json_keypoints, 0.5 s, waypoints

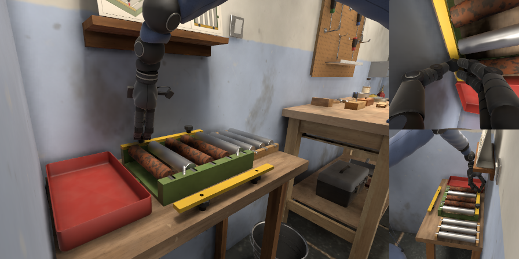R 876 31 106, 32 -12 -94, -73 60 -33, 17, tips 0 -23 176, 15 16 176, -15 16 175. Base. Camera 391 475 298, 51 -82 -27, -84 -53 2
{"arm": {"points": [837.2, 45.2, 218.5, 889.1, 19.9, 111.7, 862.4, 42.0, 99.8], "thumb": [0.0, -22.9, 175.6], "index": [15.2, 16.2, 176.1], "middle": [-15.2, 16.4, 175.2]}, "base": [0.0, 0.0, 0.000]}

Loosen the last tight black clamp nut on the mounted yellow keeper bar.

{"arm": {"points": [806.7, -3.3, 237.4, 851.6, -44.6, 130.1, 837.3, 9.9, 118.6], "thumb": [0.0, -30.5, 176.4], "index": [15.2, 28.7, 177.5], "middle": [-15.2, 28.4, 177.6]}}
